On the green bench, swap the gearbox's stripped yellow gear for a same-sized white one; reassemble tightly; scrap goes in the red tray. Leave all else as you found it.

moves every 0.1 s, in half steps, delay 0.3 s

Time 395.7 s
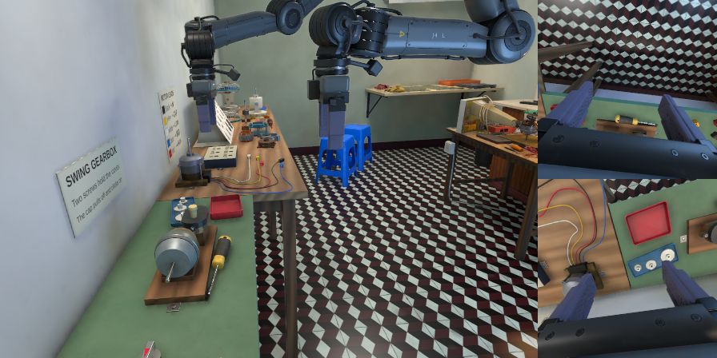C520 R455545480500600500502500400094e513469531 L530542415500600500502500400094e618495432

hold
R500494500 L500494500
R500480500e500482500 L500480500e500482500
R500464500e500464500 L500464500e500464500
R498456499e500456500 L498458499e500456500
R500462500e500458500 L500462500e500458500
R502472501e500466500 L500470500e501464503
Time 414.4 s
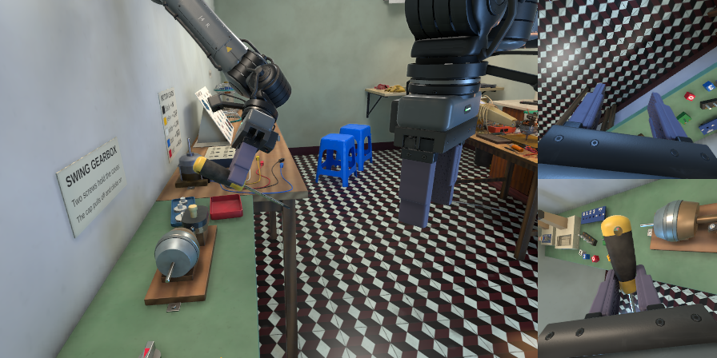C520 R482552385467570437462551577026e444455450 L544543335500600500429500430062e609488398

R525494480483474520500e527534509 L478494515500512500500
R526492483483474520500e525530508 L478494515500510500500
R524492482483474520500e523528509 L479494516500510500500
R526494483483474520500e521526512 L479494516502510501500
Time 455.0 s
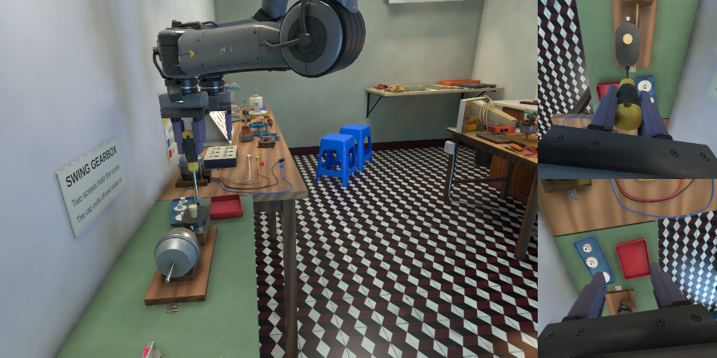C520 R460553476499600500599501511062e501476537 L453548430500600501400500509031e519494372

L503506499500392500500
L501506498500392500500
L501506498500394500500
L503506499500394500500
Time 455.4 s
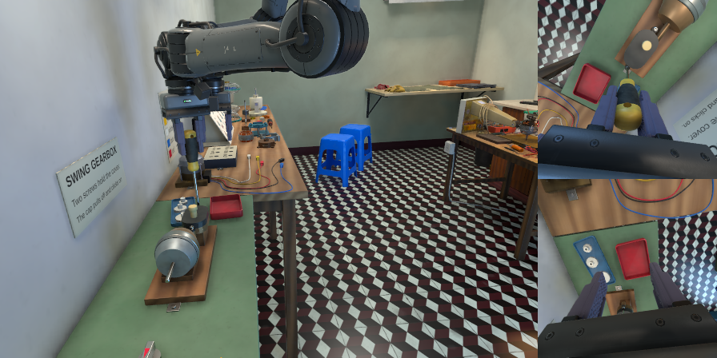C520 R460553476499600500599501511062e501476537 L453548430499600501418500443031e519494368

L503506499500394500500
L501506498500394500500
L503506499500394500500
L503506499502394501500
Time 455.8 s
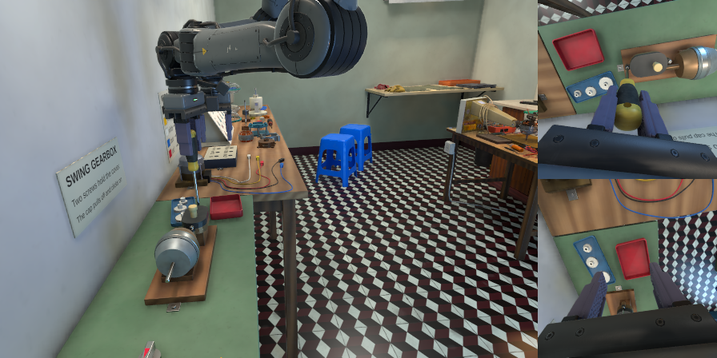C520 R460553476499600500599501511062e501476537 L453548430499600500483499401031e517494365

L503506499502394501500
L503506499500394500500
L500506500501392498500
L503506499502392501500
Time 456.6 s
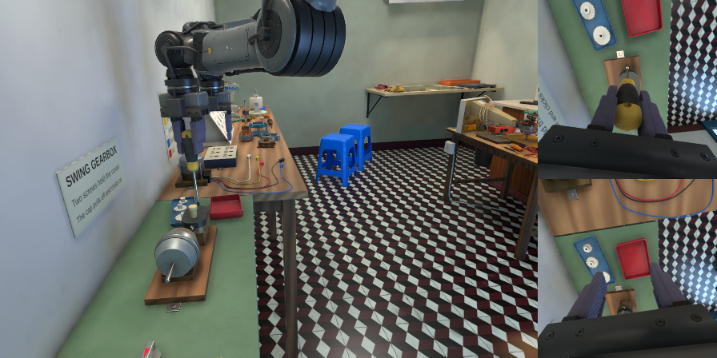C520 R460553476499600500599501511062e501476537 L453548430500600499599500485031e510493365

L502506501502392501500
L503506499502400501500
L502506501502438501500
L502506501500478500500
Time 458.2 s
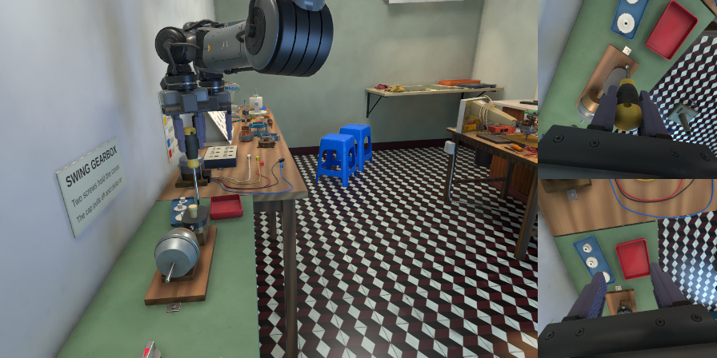C520 R460553476499600500599501511062e501476537 L454547430501600498593500538031e507493365

L498500499500604500500
L500502500500602500500
L500500500500602500500
L500500500500602500500
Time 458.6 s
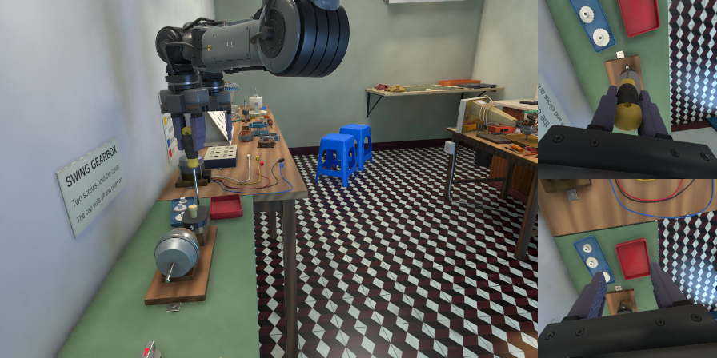C520 R460553476499600500599501511062e501476537 L454546430500600499592500460031e512493364

L500500500500604500500
L499500502500604500500
L500500500500602500500
L500500500500602500500
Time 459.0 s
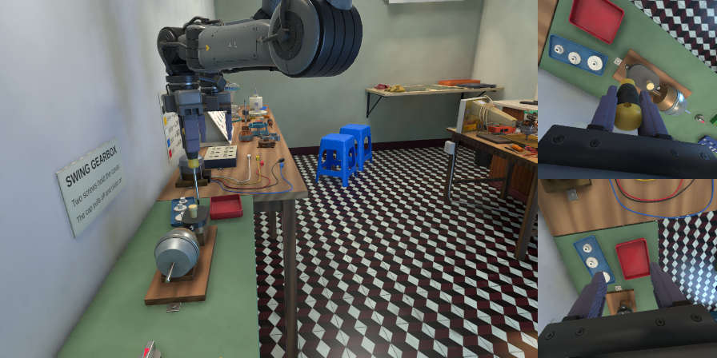C520 R460553476499600500599501511062e501476537 L454547430499600499546500411031e516494364

L500500500500602500500
L500502500498604499500
L500500500500604500500
L499500502500602500500
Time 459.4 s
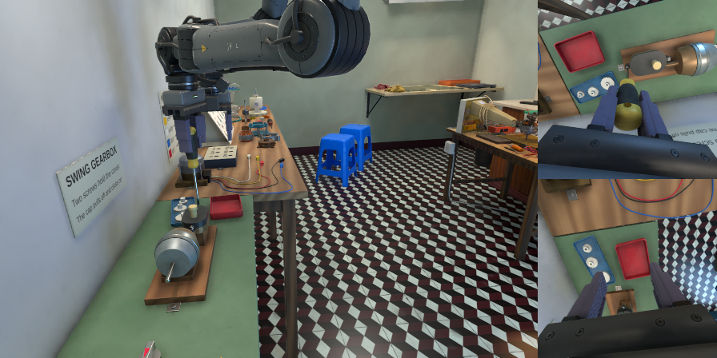C520 R460553476499600500599501511062e501476537 L453547430499600500460500409031e519494366

L502500501500602500500
L500500500500604500500
L500500500500604500500
L500500500500602500500
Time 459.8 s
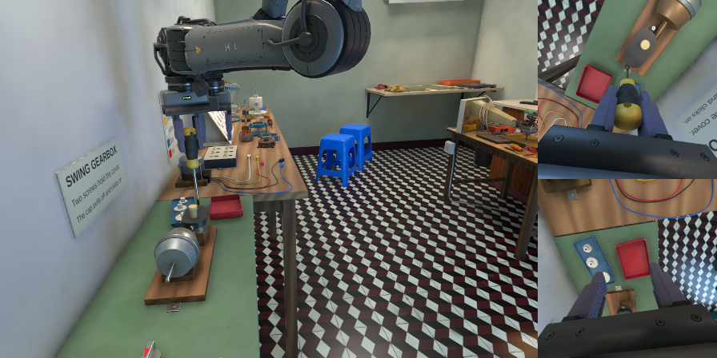C520 R460553476499600500599501511062e501476537 L454547430499600501410500456031e520494370

L500500500500602500500
L500500500500602500500
L500500500500604500500
L500500500499604502500
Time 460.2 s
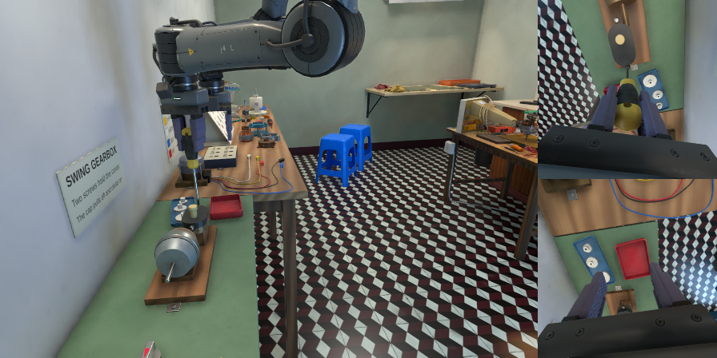C520 R460553476499600500599501511062e501476537 L454547430500600501406500533031e520493375

L500500500500602500500e494496515
L500500500498602499500e499498506
L500500500500604500500e499500502
L500500500500596500500e499502497
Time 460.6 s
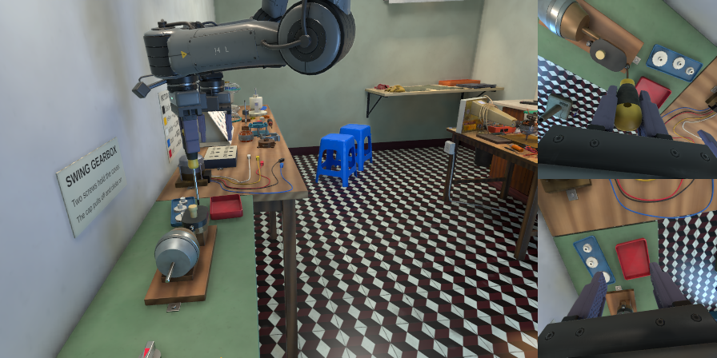C520 R460553476499600500599501511062e501476537 L454547430501600501466499594031e518492380

L500504500500560500500
L500510500
L500510500
L501508498500492500500
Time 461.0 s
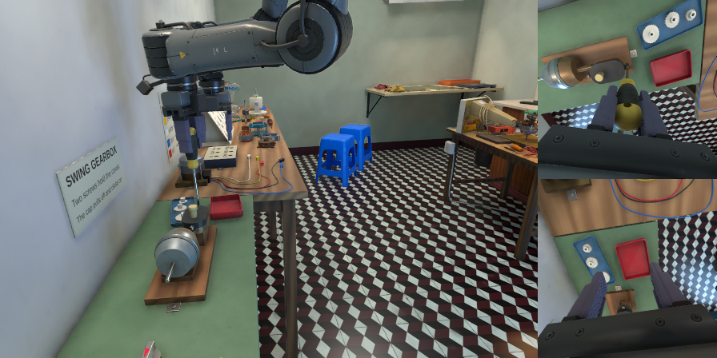C520 R460553476499600500599501511062e501476537 L454547430501600500541500591031e518492381

L500506500500456500500
L500506500502416501500
L503506499501398503500
L502506501501396503500
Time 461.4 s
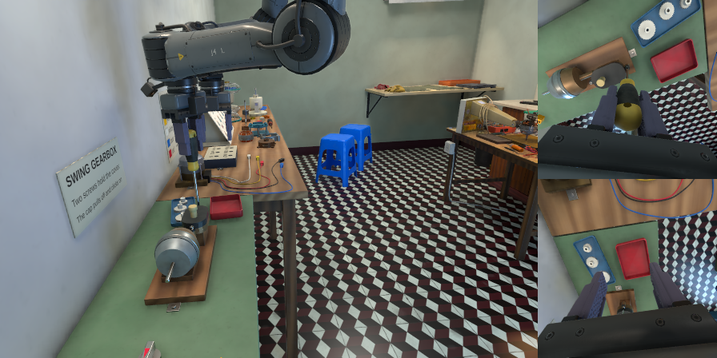C520 R460553476499600500599501511062e501476537 L454548430501600499548500588031e517492380

L500506500500394500500
L500506500500394500500
L501506498500394500500
L501506498502394501500
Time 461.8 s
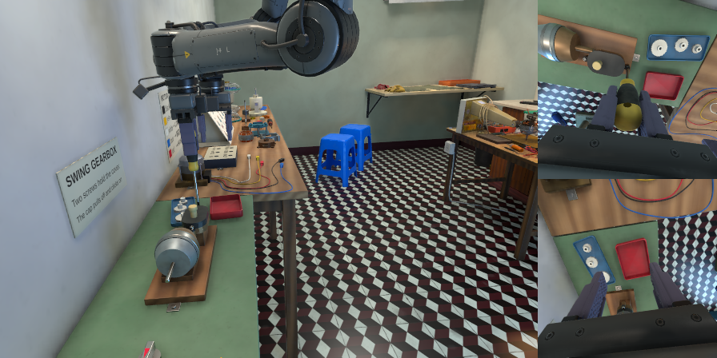C520 R460553476499600500599501511062e501476537 L454548430501600500480500598031e518493375

L501506498500394500500
L500506500500394500500
L500506500500394500500
L501506498500394500500
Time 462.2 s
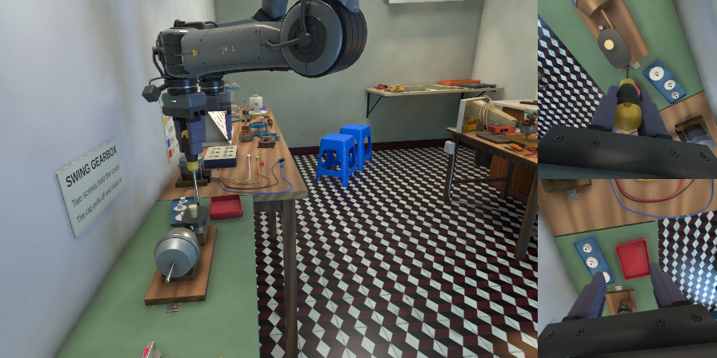C520 R460553476499600500599501511062e501476537 L453548430501600501416500554031e520494370

L501506498500394500500
L503506499500394500500
L503506499500394500500
L501506498500394500500
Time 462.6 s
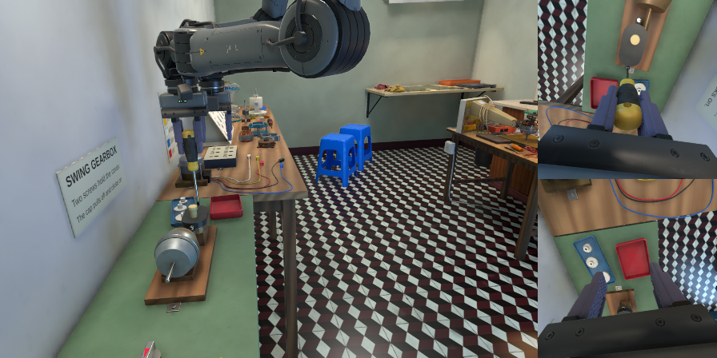C520 R460553476499600500599501511062e501476537 L453548430500600501402500479031e519494367

L501506498500394500500
L503506499500394500500
L503506499500394500500
L503506499500394500500
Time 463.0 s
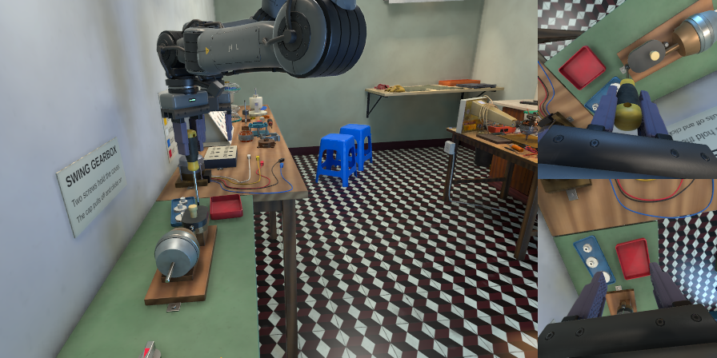C520 R460553476499600500599501511062e501476537 L453548430499600500447500415031e517494365

L503506499500394500500
L501506498501394498500
L501506498500394500500
L503506499500396500500
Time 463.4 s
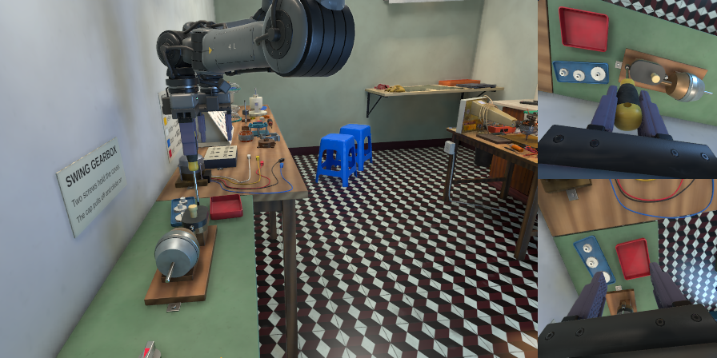C520 R460553476499600500599501511062e501476537 L453548430499600499523499403031e513494364

L503506499502396501500
L502506501500394500500
L502506501500394500500
L503506499502394501500e496498511
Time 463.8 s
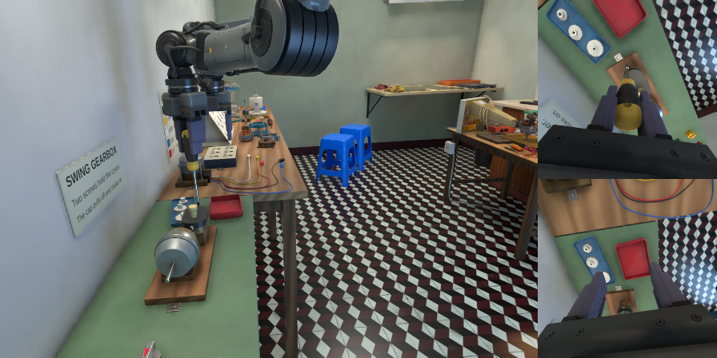C520 R460553476499600500599501511062e501476537 L453548430500600499580499440031e508493366

L503506499502394501500e508500507
L502506501500394500500e510502506
L502506501500394500500e510502506
L502506501502400501500e513502505
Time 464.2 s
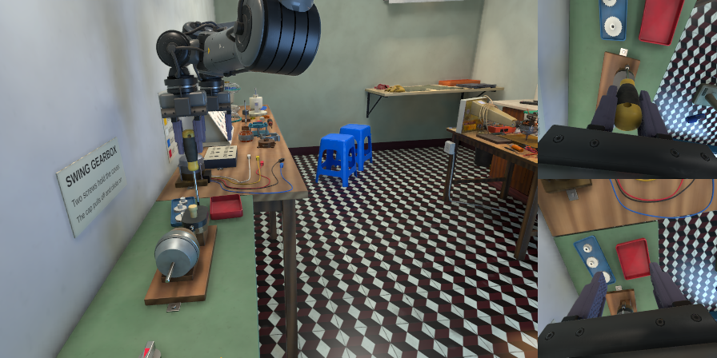C520 R460553476499600500599501511062e501476537 L453548430501600499597499524031e504492368

L502508501501438503500
L502508501500478500500
hold
L503508499502498501500
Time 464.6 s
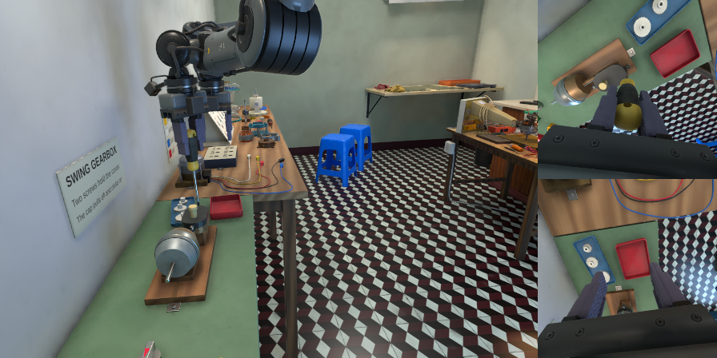C520 R460553476499600500599501511062e501476537 L454548430501600500553500585031e504492368

hold
L501506498
L500496500
L502488501500506500500
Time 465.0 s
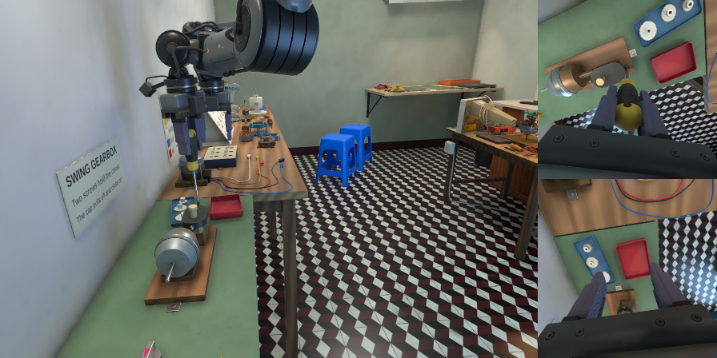C520 R460553476499600500599501511062e501476537 L453548430502600499545500590031e503492368

L502488501500544500500
L498494499500582500500
L501500498500598500500
L500500500502602501500
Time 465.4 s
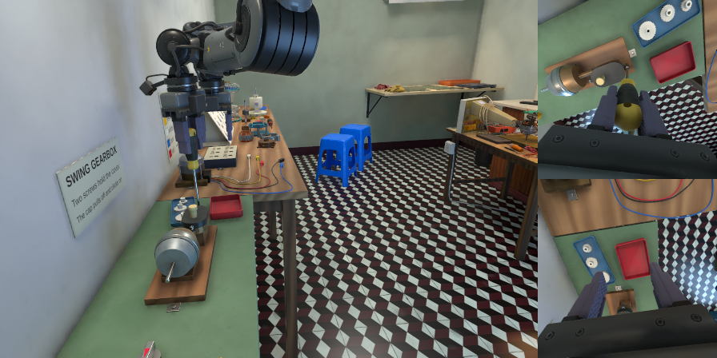C520 R460553476499600500599501511062e501476537 L454547430501600500546500589031e502492367

L500500500502602501500
L500500500500604500500
L500500500500604500500
L500500500500602500500
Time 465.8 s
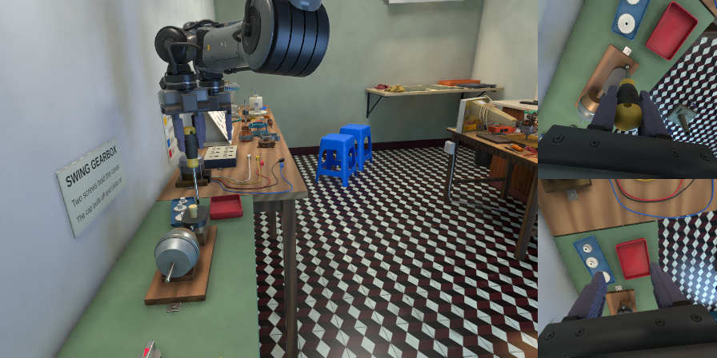C520 R460553476499600500599501511062e501476537 L454546430501600499588500547031e507493365

L500502500500602500500
L498500499500602500500
L500500500500602500500
L500500500500602500500
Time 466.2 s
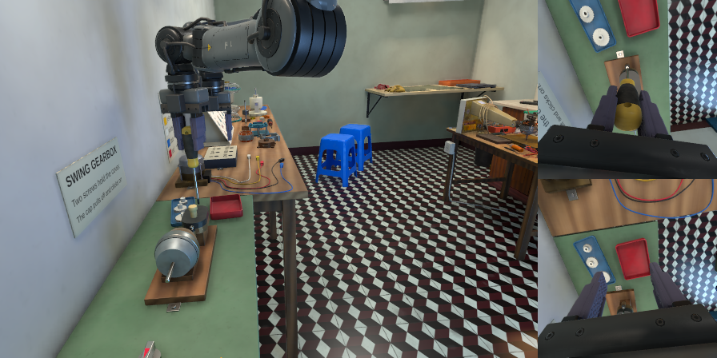C520 R460553476499600500599501511062e501476537 L454546430500600499592500461031e511493364

L500500500500602500500
L500500500500602500500
L499500502500602500500
L501500503501602498500
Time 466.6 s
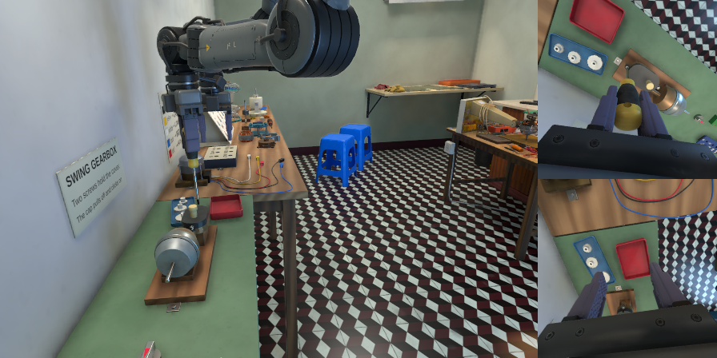C520 R460553476499600500599501511062e501476537 L453546430499600499538500407031e515494364

L502500501500602500500
L501502498500602500500
L500502500500602500500
L499500502500602500500
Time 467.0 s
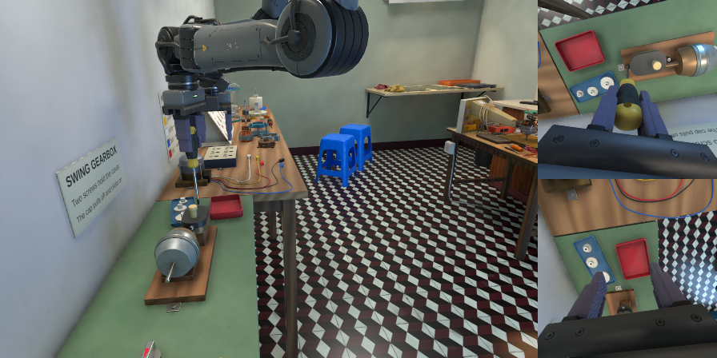C520 R460553476499600500599501511062e501476537 L453546430499600500461500408031e518494366

L500500500500602500500
L500500500500602500500
L500500500500602500500
L500500500500604500500
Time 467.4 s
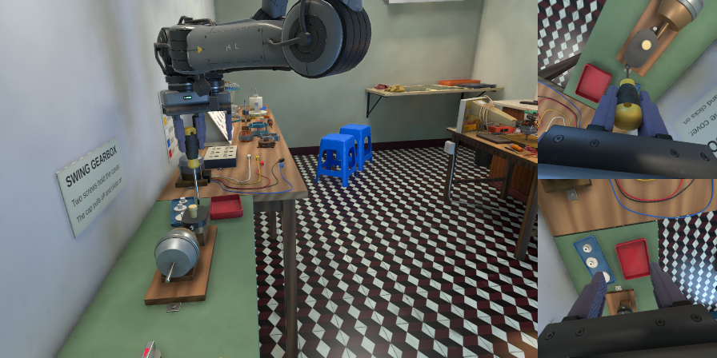C520 R460553476499600500599501511062e501476537 L454547430499600501412500453031e520494369

L500500500500604500500
L500500500500602500500
L500500500499602502500
L500500500499602502500
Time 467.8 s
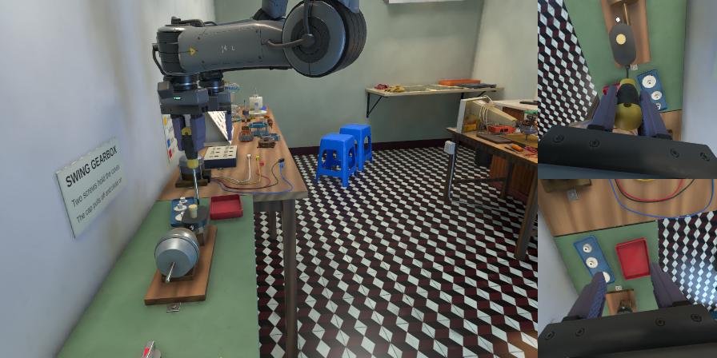C520 R460553476499600500599501511062e501476537 L454547430500600501408500539031e520493374

L500500500500602500500
L500500500500602500500e496496519
L500500500500602500500e498498503
L501500498498596499500e498500499
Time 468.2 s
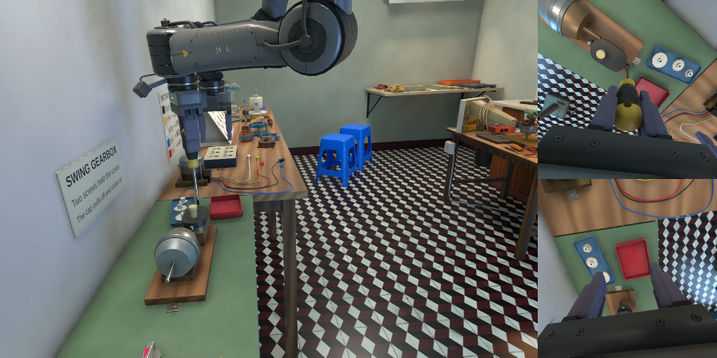C520 R460553476499600500599501511062e501476537 L454547430500600501463500593031e518493379

L500504500500560500500
L500510500500520500500
L500510500
L500508500500492500500
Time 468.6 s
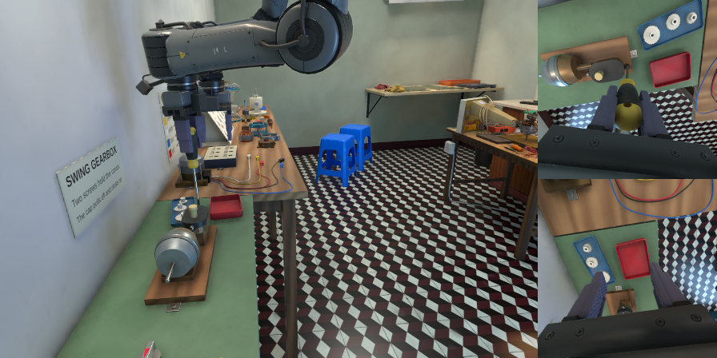C520 R460553476499600500599501511062e501476537 L454547430501600500538500593031e518492381

L500506500500456500500
L500506500502416501500
L503506499502398501500
L502506501502396501500
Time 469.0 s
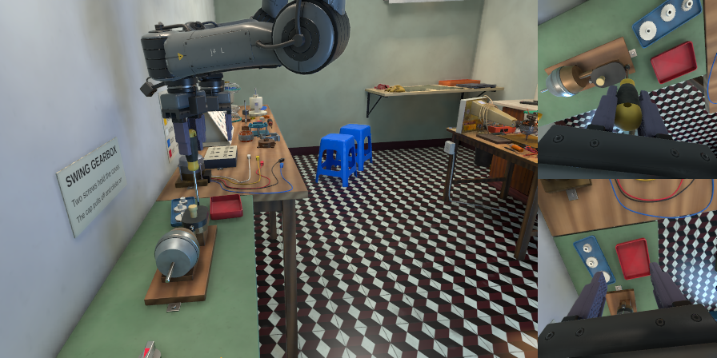C520 R460553476499600500599501511062e501476537 L454548430501600499544500590031e516492380

L500506500500396500500
L500506500500394500500
L500506500500394500500
L502506501499394502500
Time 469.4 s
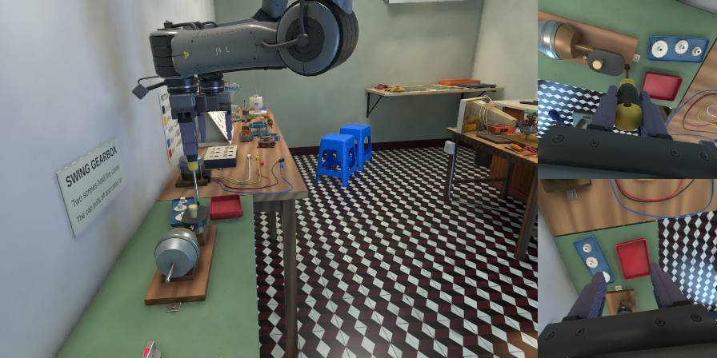C520 R460553476499600500599501511062e501476537 L454548430501600500477500597031e519493375

L501506498502394501500
L501506498502396501500
L500506500500396500500
L500506500500394500500
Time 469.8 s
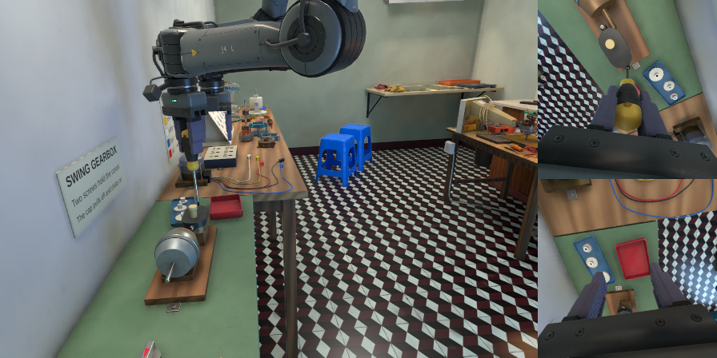C520 R460553476499600500599501511062e501476537 L453548430501600500415500552031e519493371

L501506498500394500500
L501506498500394500500
L501506498500394500500
L501506498500396500500
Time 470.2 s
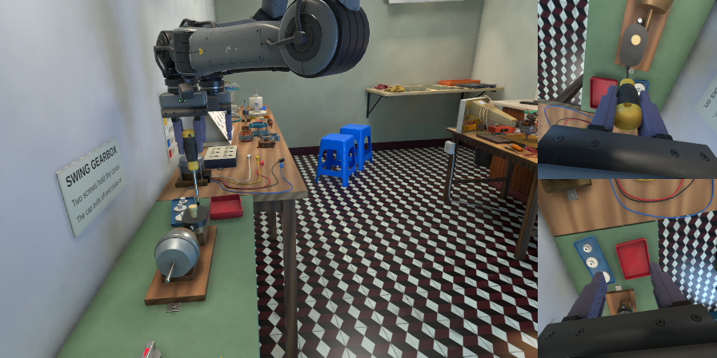C520 R460553476499600500599501511062e501476537 L453548430500600501403500476031e519494367

L503506499500396500500
L503506499500394500500
L503506499500394500500
L501506498500394500500
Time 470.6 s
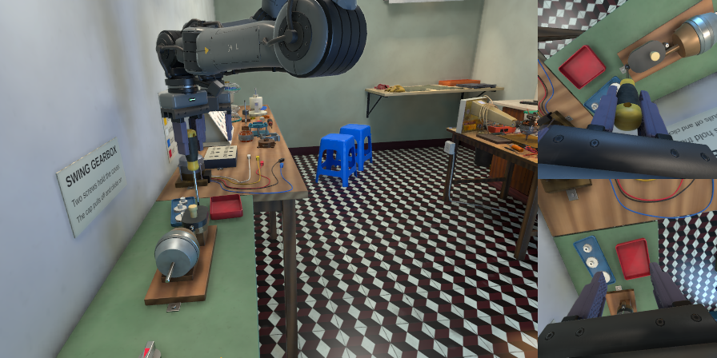C520 R460553476499600500599501511062e501476537 L453548430499600500448500415031e517494365

L501506498500394500500
L503506499500394500500
L503506499500396500500
L503506499502396501500
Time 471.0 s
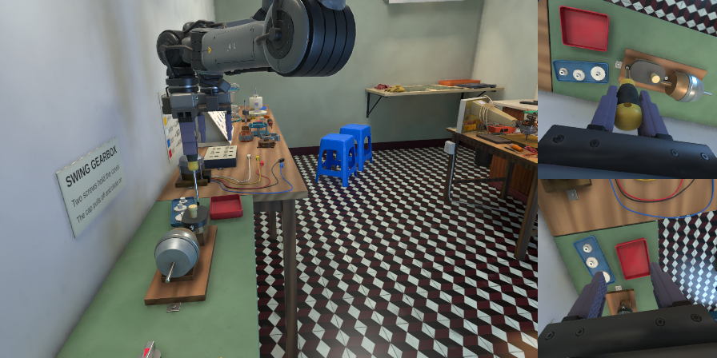C520 R460553476499600500599501511062e501476537 L453548430499600499524499403031e513493364

L503506499502394501500
L502506501500394500500
L502506501500394500500
L503506499502396501500
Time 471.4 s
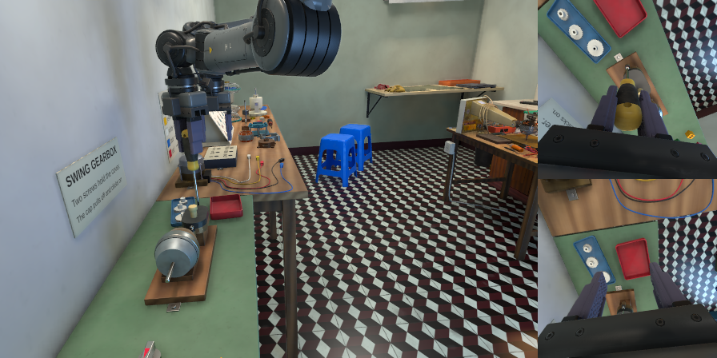C520 R460553476499600500599501511062e501476537 L453548430500600499586500448031e509493366

L503506499502394501500e504500509
L502506501500394500500e512502507
L502506501500396500500e513502505
L502506501502402501500
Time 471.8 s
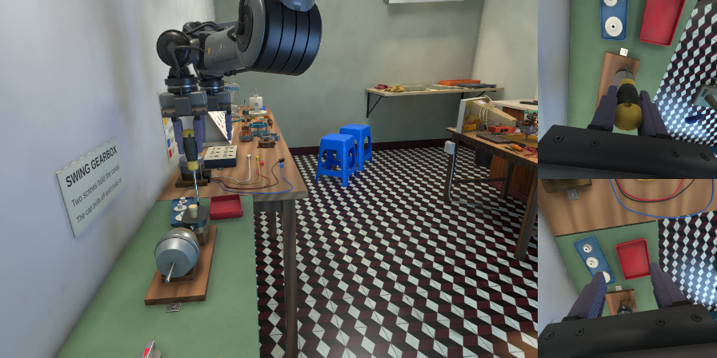C520 R460553476499600500599501511062e501476537 L454548430500600499597500524031e503492368

L503506499502438501500
L500506500500478500500
hold
hold
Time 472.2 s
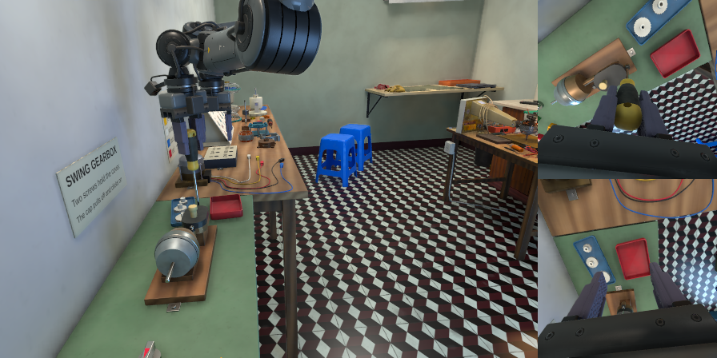C520 R460553476499600500599501511062e501476537 L454548430501600499553500585031e503492368

L503496499
L503488499502506501500
L500488500500542500500
L498494499500582500500
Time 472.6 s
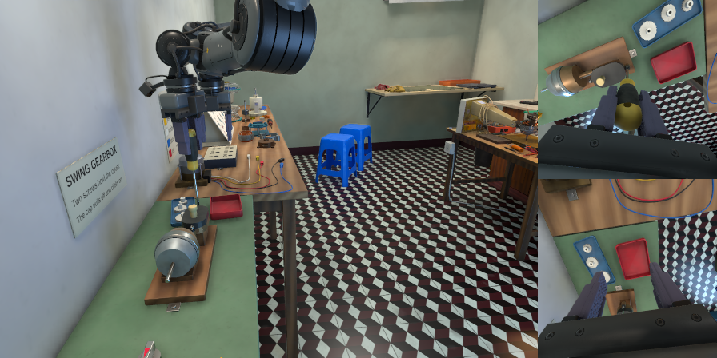C520 R460553476499600500599501511062e501476537 L453548430502600499545500589031e502492369

L500498500500600500500
L502502501500602500500
L500500500502602501500
L500500500502602501500
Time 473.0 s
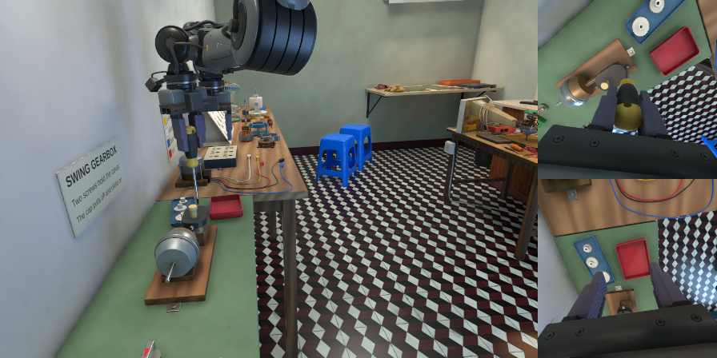C520 R460553476499600500599501511062e501476537 L453546430501600499571500571031e503492366

L500500500500602500500
L500500500500602500500
L500500500500602500500
L500502500500602500500
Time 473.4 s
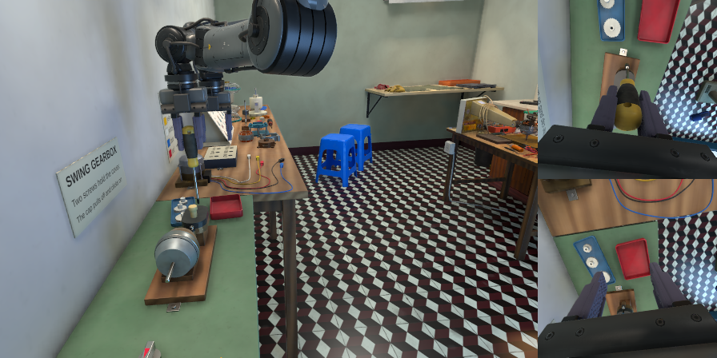C520 R460553476499600500599501511062e501476537 L454546430500600499600500500031e509493365

L498502499500602500500
L500500500500602500500
L500500500500602500500
L500500500500602500500
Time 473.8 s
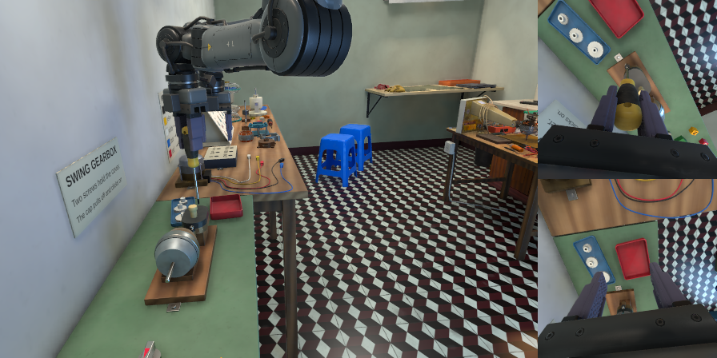C520 R460553476499600500599501511062e501476537 L454546430499600499570500429031e513493364

L500500500500602500500
L501500503500602500500
L499500502500602500500
L500500500500602500500
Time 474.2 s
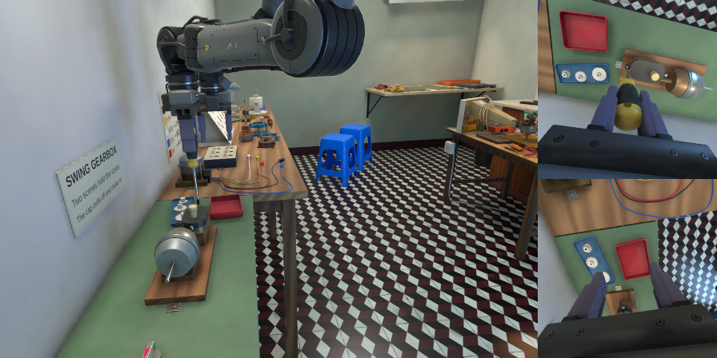C520 R460553476499600500599501511062e501476537 L453546430499600500499500400031e517494364

L501500498500602500500
L502500501500604500500
L499500502500604500500
L500500500498602499500
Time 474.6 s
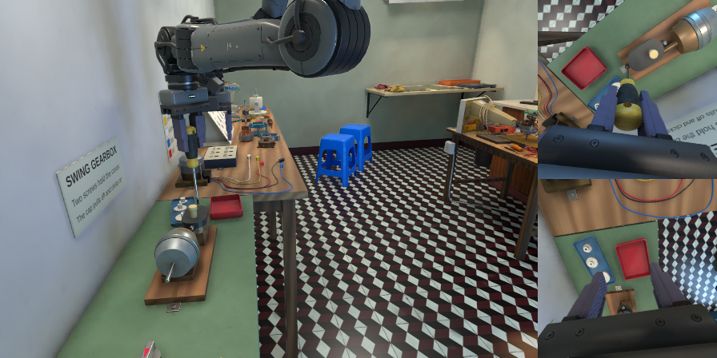C520 R460553476499600500599501511062e501476537 L453546430499600501436500423031e519494367

L500500500500602500500
L500500500500602500500
L500500500500602500500
L500500500500602500500
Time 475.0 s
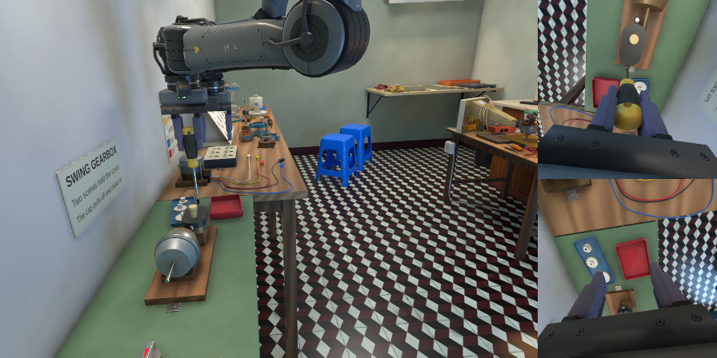C520 R460553476499600500599501511062e501476537 L454546430500600501400500491031e520493371

L500500500500602500500
L500500500500602500500
L500500500500602500500
L500500500500602500500e494498518
